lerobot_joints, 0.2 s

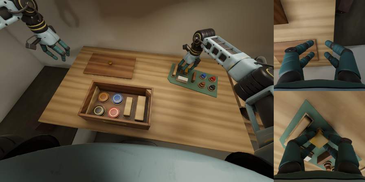R joints 72 29 -76 51 -106 84 -96, 608 -266 828, 0 -1 -100, 45 -90 1, 19, tips 19 -18 130, 19 17 131, -19 18 130, -19 -18 130. L joints 111 64 -112 81 -81 88 96, 512 419 976, 0 0 -100, 17 99 0, 28, tips 19 22 131, 19 -22 131, -19 -21 131, -19 22 131. Torso joints 669. Base. Camera 121 6 1353, 50 4 -87, 8 -100 0
{"right_j1.pos": 72.3, "right_j2.pos": 29.1, "right_j3.pos": -75.8, "right_j4.pos": 50.7, "right_j5.pos": -105.6, "right_j6.pos": 84.2, "right_j7.pos": -96.0, "right_grip.pos": 17, "right_thumb_x.pos": 18.6, "right_thumb_y.pos": -18.0, "right_thumb_z.pos": 130.3, "right_index_x.pos": 18.6, "right_index_y.pos": 17.1, "right_index_z.pos": 130.5, "right_middle_x.pos": -18.6, "right_middle_y.pos": 17.9, "right_middle_z.pos": 130.2, "right_ring_x.pos": -18.6, "right_ring_y.pos": -18.2, "right_ring_z.pos": 130.5, "left_j1.pos": 111.3, "left_j2.pos": 64.2, "left_j3.pos": -112.0, "left_j4.pos": 81.4, "left_j5.pos": -80.7, "left_j6.pos": 88.5, "left_j7.pos": 95.5, "left_grip.pos": 25, "left_thumb_x.pos": 18.5, "left_thumb_y.pos": 21.9, "left_thumb_z.pos": 130.7, "left_index_x.pos": 18.6, "left_index_y.pos": -21.9, "left_index_z.pos": 130.8, "left_middle_x.pos": -18.6, "left_middle_y.pos": -21.2, "left_middle_z.pos": 130.5, "left_ring_x.pos": -18.6, "left_ring_y.pos": 21.6, "left_ring_z.pos": 130.8, "t1.pos": 669.4, "forward.pos": 0.0, "left.pos": 0.0, "turn_left.pos": 0.0}

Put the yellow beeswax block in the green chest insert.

{"right_j1.pos": 72.3, "right_j2.pos": 29.2, "right_j3.pos": -75.8, "right_j4.pos": 50.8, "right_j5.pos": -105.6, "right_j6.pos": 84.2, "right_j7.pos": -95.9, "right_grip.pos": 3, "right_thumb_x.pos": 18.5, "right_thumb_y.pos": -14.0, "right_thumb_z.pos": 129.4, "right_index_x.pos": 19.6, "right_index_y.pos": 9.1, "right_index_z.pos": 127.5, "right_middle_x.pos": -17.6, "right_middle_y.pos": 9.9, "right_middle_z.pos": 128.3, "right_ring_x.pos": -17.6, "right_ring_y.pos": -9.2, "right_ring_z.pos": 127.5, "left_j1.pos": 111.3, "left_j2.pos": 64.2, "left_j3.pos": -112.0, "left_j4.pos": 81.4, "left_j5.pos": -80.7, "left_j6.pos": 88.5, "left_j7.pos": 95.5, "left_grip.pos": 25, "left_thumb_x.pos": 18.5, "left_thumb_y.pos": 22.3, "left_thumb_z.pos": 130.7, "left_index_x.pos": 18.6, "left_index_y.pos": -22.0, "left_index_z.pos": 130.3, "left_middle_x.pos": -18.6, "left_middle_y.pos": -21.5, "left_middle_z.pos": 130.6, "left_ring_x.pos": -18.6, "left_ring_y.pos": 21.9, "left_ring_z.pos": 130.9, "t1.pos": 669.4, "forward.pos": 0.0, "left.pos": -0.2, "turn_left.pos": 0.0}
